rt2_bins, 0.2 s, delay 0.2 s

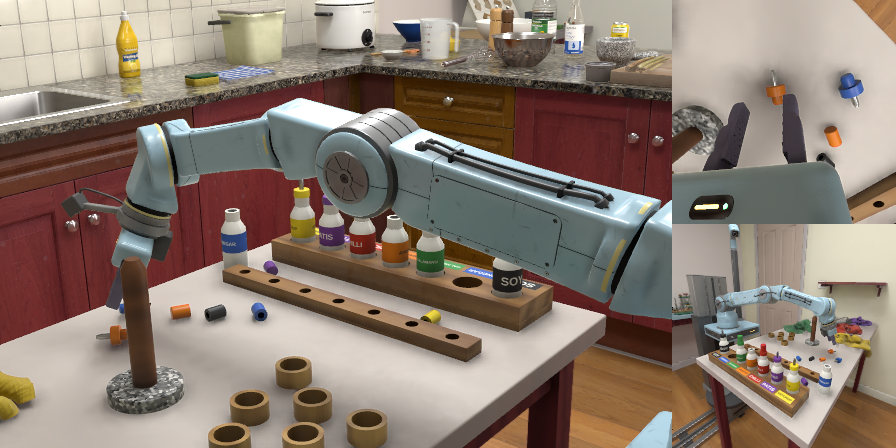R 831 116 74, 26 33 -91, 75 -66 -3, 37. Camera -103 737 506, 63 -72 -31, -76 -65 -3

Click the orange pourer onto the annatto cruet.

0 128 128 128 126 129 129 125
